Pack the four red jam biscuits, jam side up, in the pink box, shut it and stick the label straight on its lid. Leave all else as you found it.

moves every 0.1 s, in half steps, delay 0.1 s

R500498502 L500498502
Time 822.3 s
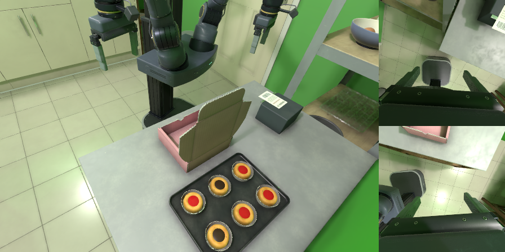C546 R452579391500600500443500418110e461513469 L579591461500600500443500418110e561519536

B501497499
B502490496
R498500502 L498500502 B504481491
B507471486
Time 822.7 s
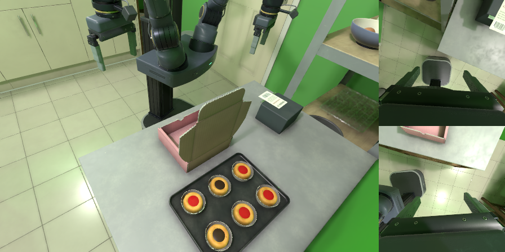C546 R448578388500600500442500419110e458513465 L576591456500600500442500419110e560520531

B509463483
B511454480
B512448476
B513442473
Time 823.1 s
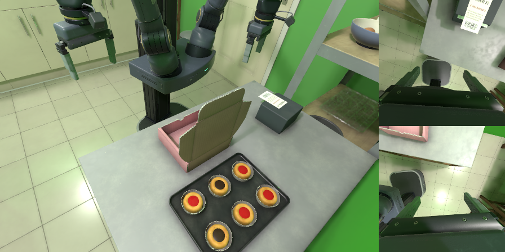C546 R432578373500600500437500422110e447513449 L564591432500600500437500422110e552519508

B513439472
B514436471
B515435470
B515435470
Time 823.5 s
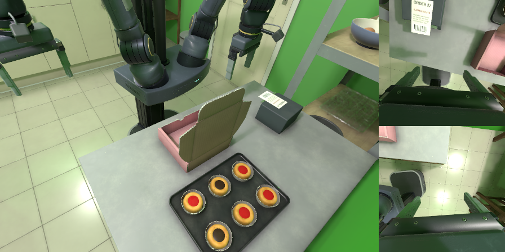C546 R406579352500600500430500428110e428513427 L543591400500600500430500428110e538519477

B514437471
B513438472
B512444475
B512450477
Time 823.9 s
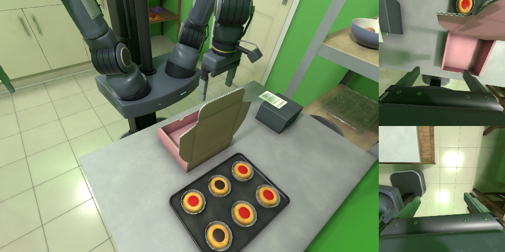C546 R380579336500600500424500434110e408513409 L520591371500600500424501434110e522519449

B510457480
B508465484
B506473488
B504483492
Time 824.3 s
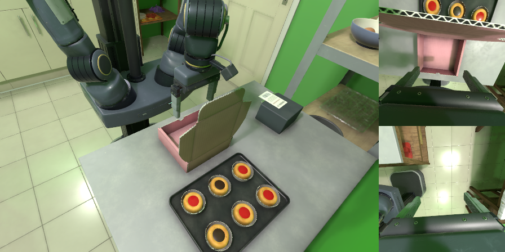C546 R364579326500600500421500438110e396513398 L506591355500600500421501438110e512519432

hold
hold
hold
hold
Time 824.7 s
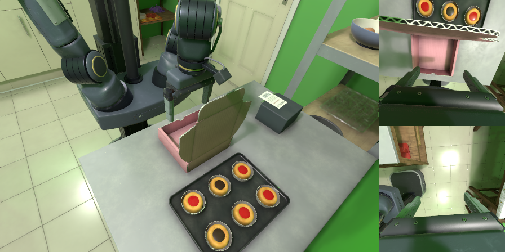C546 R363578326500600500421500439110e395513397 L505591354500600500421500439110e511519430

hold
hold
hold
R526504501498494498465 L523504517496510500465
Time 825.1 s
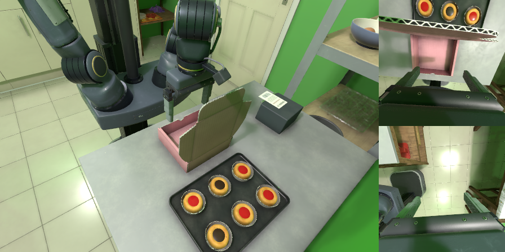C546 R362579326500600500421500439110e394513397 L504591353500600500421500439110e510519430

R556510499496488494500 L548512533492522502500
R582512500494484492500 L570516546490532503500
R596516497493482490500 L581518552490538501500
R602518497493480488500 L585520554488540501500
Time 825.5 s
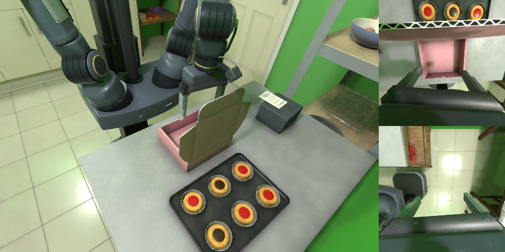C546 R379582325506600497428502430095e394512402 L518595362498600494409496458090e519517441

R602518497495480488500 L585520552488542501500
R600518497495480488500 L586520540488542501500
R602518495493478488500 L589522529486542501500
R600518497493480488500 L587522512488542501500
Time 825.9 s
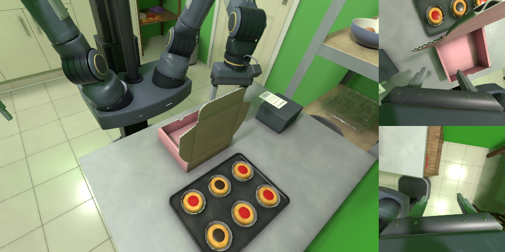C546 R401587324515599494441504420075e393513404 L537600371493599485401492490075e527517452

R600518497493480488500 L586520496488542501500
R600518497493478488500 L583520476488542501500
R604518497495478488500 L584522458486544501500
R602518497495480488500 L571522446486544501500
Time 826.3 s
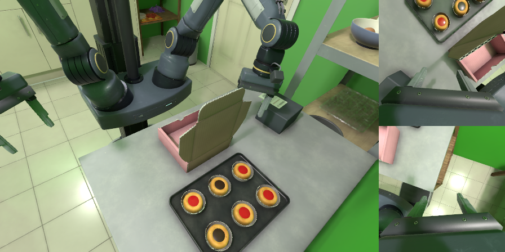C546 R424591323525597493455505411075e392513400 L556605366486597479403491523075e538523447

R600520497493480488500 L553522439486542501500
R598518497493480488500 L527520433486542501500
R600518497493480488500 L506520430488542501500
R602518497493480488500 L478520425486542501500
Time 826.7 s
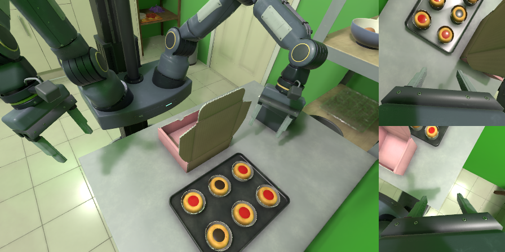C546 R446595322534594493469504405075e392514392 L564610351477594477416493554075e547536435

R602518497493480488500 L456522424486542501500
R600516497493480488500 L440520423486540501500
R594516497495480488500 L434518425488538501500
R576512498495484490500 L445514441490532501500
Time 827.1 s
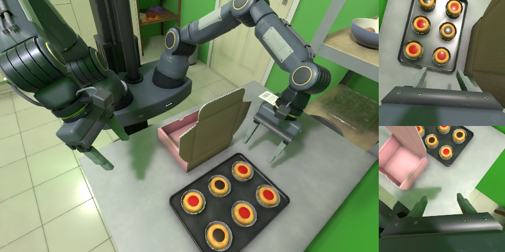C546 R469600321543590495485502401075e396516379 L552615334468592476437498577075e548546421

R552508501496488492500 L460510460492522502500
R528502501 L479504481
L494500496498502500500
R500498502498500500500
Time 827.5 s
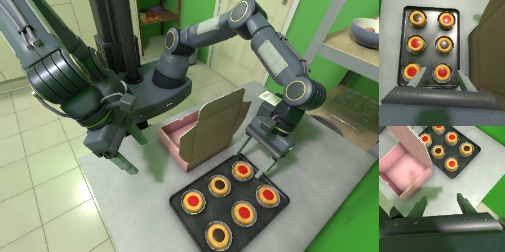C546 R476601321547588496490501400075e399517375 L547616328465591477445500584075e546550416

hold
hold
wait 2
R498498504 L498496504
hold
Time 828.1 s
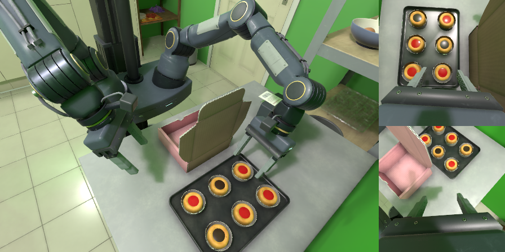C546 R476601321547588495490500400075e398517375 L547616328465591477445500583075e547550416

hold
hold
L500518508
L499538512
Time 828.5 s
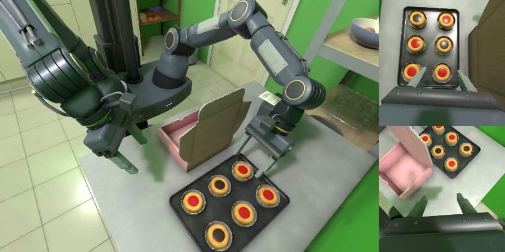C546 R476601321547588495490500400075e398517375 L547617328465591477445500583075e547550417

L499546510
L500540504
L500524502
hold
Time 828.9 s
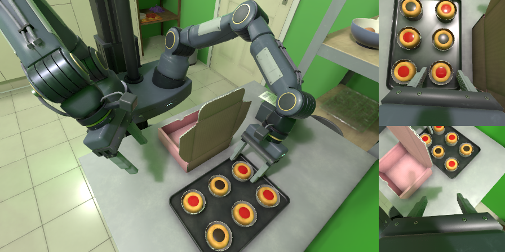C546 R476601321547588495490500400075e398517375 L547626329465591477445500583075e549552417

hold
L498496502500500500483
hold
L500498502
hold
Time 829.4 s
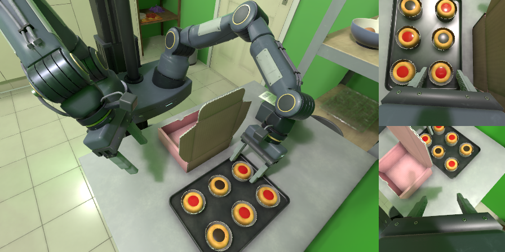C546 R476601321547588495490500400075e398517375 L547626329465591477445500583062e548552417

hold
hold
L500498502500500500496
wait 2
L500470502
L502442508
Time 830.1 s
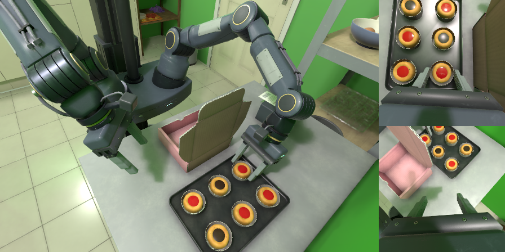C546 R476601321547588495490500400075e398517375 L547625329465591477445500583060e548551417

L519430527498494500500
L537440552500486500500
L552454573500480500500
L554472583500478500500
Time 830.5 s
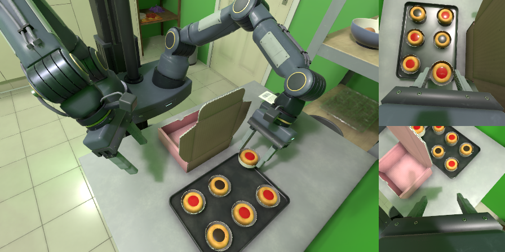C546 R476601321547588495490500400075e398517375 L552612337467591474439501579060e549542428

L545480594500476502500
L529484602500476502500
L507490602502476500500
L485494599502476500500
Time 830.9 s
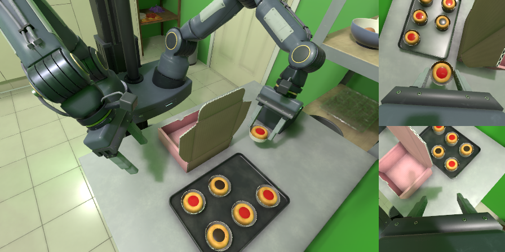C546 R476601321547588495490500400075e398517375 L561608358472590468425500567060e548530449

L458498586500472500500
L433498567500468500500
R498498502 L415500524502470500500
L407502485502472500500
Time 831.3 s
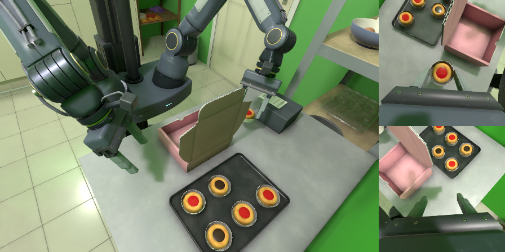C546 R476601321547588495490500400075e398517375 L550608374480590462412501548060e537520463

L404502461502474500500
L408500449500476500500
L409500445500476502500
L409500445500476502500
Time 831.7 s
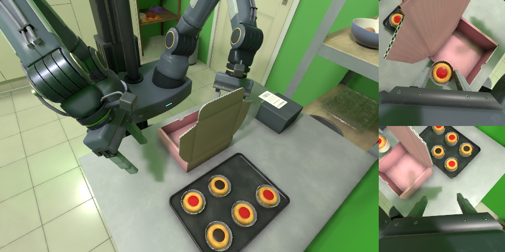C546 R476601321546588495490500400075e398517375 L529608365488591460405500530060e530518456

L411500443500476500500
L417500448498478500500
L432500458498482500500
L453498472500488500500
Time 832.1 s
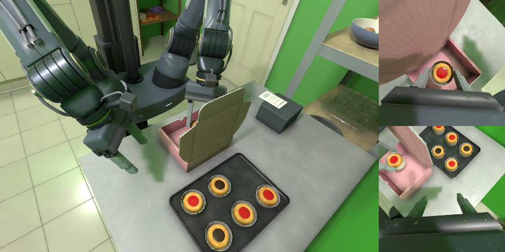C546 R476601321547588495490500400075e398517375 L510609352494591458401500513060e521517444

L475498485500494500500
L492498498
hold
hold
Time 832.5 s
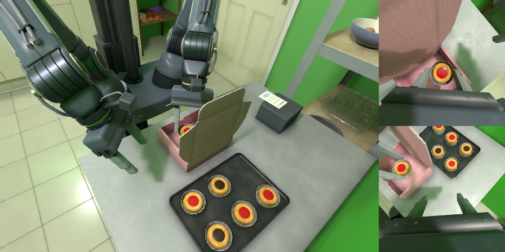C546 R476601321547588495490500400075e398517375 L506609349496591458400500509060e518517441

L506520494
L513542485
L517554481
L515558483
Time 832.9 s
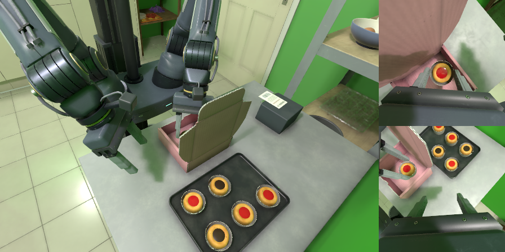C546 R476601321547588495490500400075e398517375 L508617346496591458400500509060e520520435

L509550490
L502534498
L500522502
L500512504500500500510
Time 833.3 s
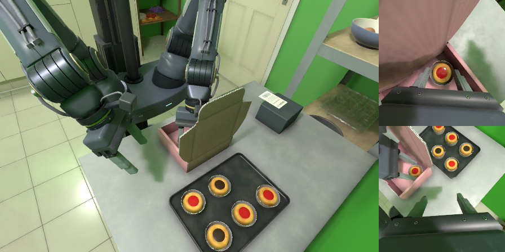C546 R476601321547588495490500400075e398517375 L509625344496591458400500509060e520522429

L500504504500500500508
hold
hold
hold
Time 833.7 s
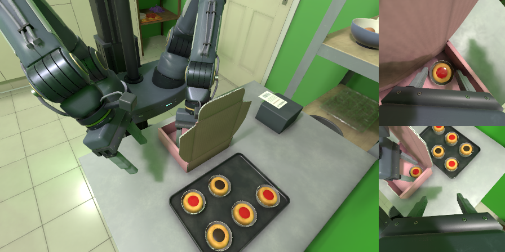C546 R476601321547588495490500400075e398517375 L509626345496591458400500509068e520523429

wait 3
L500472502
L498444506500500500507
L493424522
L496424540
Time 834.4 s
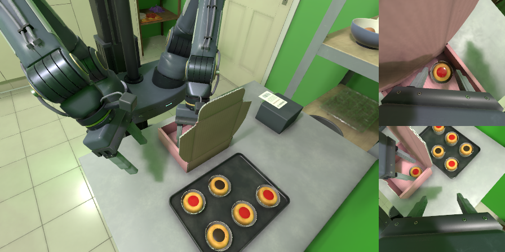C546 R476601321547588495490500400075e398517375 L509618346496591458400500509070e520519436

L525448553500502500500
L559478561500504500500
L577496564500506500500
L581500562500506500500
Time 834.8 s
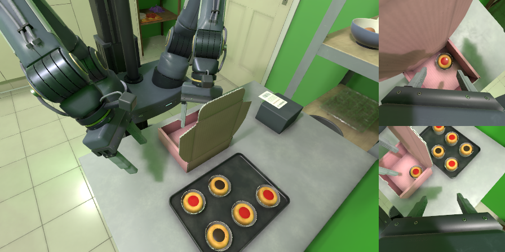C546 R476601321547588495490500400075e398517375 L517609357495591458401500511075e525516451

L583500556500506500500
L588500549500504500500
L592500533500504500500
L595500515500506500500
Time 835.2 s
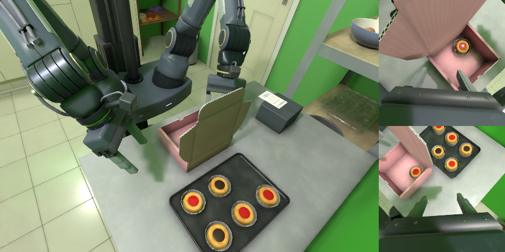C546 R476601321547588495490500400075e398517375 L535609369494590458401500515075e531517461

L597500491500506500500
L592500471500506500500
L583500450500506500500
L571502436500504498500
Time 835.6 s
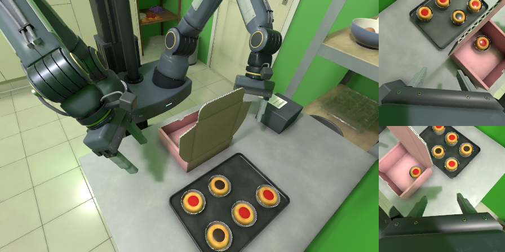C546 R476601321547588495490500400075e398517375 L557609365491590458402500520075e540523454

L552504423500504498500
L537506412500506500500
L515508405500506500500
L497510404498504498500
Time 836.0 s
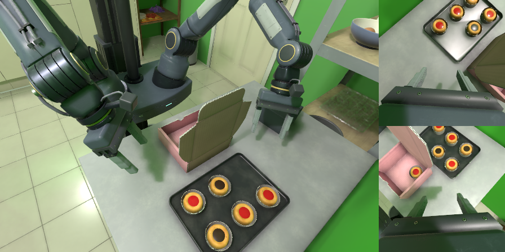C546 R476601321547588495490500401075e398517375 L568611347489591460403499524075e546533437

L485510401498504498500
L479510405498504500500
L473510402498504500500
L475510409498504498500
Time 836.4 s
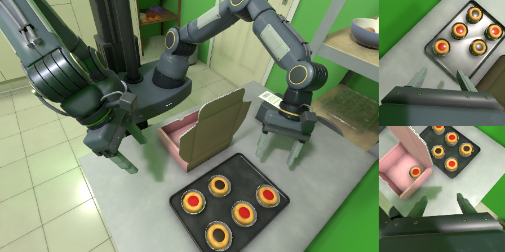C546 R476601321547588495490500401075e398517375 L564613325488591460404499528075e545545419

L480508429500504498500
L487506449
L495502474498500500500
hold
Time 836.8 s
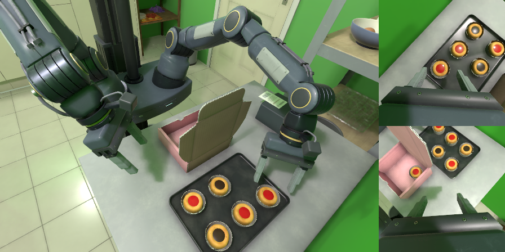C546 R476601321547588495490500400075e398517375 L561615310487591460405500530075e541556407

L500496502
hold
L500502502
L502522502
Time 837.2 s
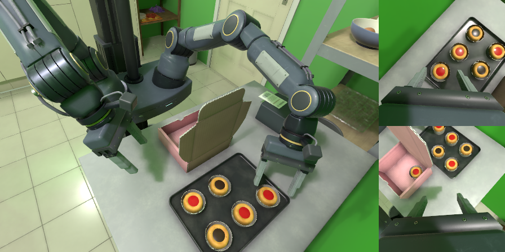C546 R476601321547588495490500400075e398517375 L560615310487591460405500530075e541556407

L502542502
L502550502
L502544502
L500526502
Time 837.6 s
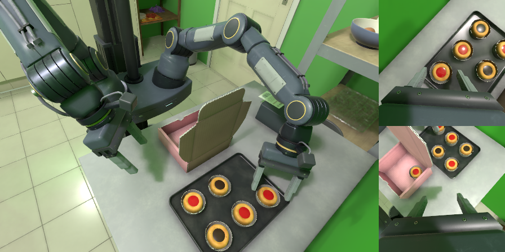C546 R476601321547588495490500400075e398517375 L561624310487591460405500530075e543559407

hold
L500498504
L500498504500500500482
L500498502
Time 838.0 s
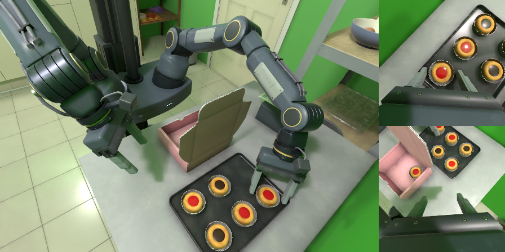C546 R476601321547588495490500400075e398517375 L561627310487591460405500530075e543559407

hold
hold
hold
hold
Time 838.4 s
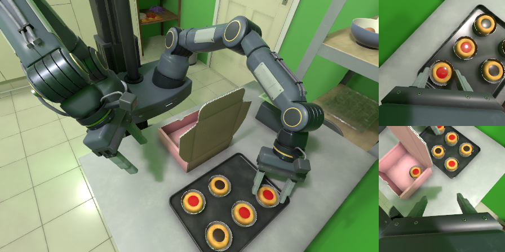C546 R476601321547588495490500400075e398517375 L561627310487591460405500530060e543559407

hold
L500498502500500500497
L500498502500500500497
L500498502500500500497
L500498502500500500497
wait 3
L500470504
L500444508
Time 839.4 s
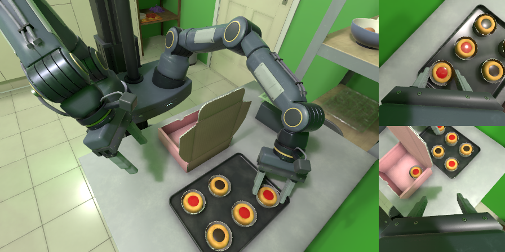C546 R476601321547588495490500400075e398517375 L561625310487591460405500530060e542559407

L506434532498490500506
L517440561500476500500
L526456587500468500500
L527474600500462500500
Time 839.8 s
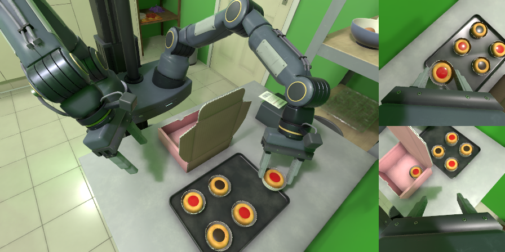C546 R476601321547588495490500400075e398517375 L564612322494590458401500515060e542543419

L527484604500460500500
L523486603502462500500e474434571
L519486605502460502500
L511486607502458502500
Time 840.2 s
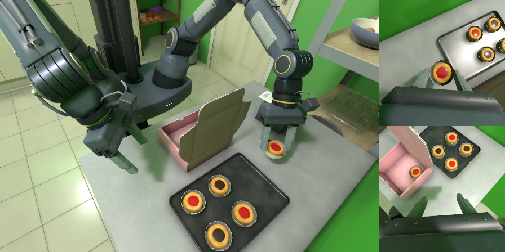C546 R476601321547588495490500400075e398517375 L569609344506590458401500484060e537527436

L499488606502458500500
L485492603500458500500
L469494599500458500500
L454496584502460500500
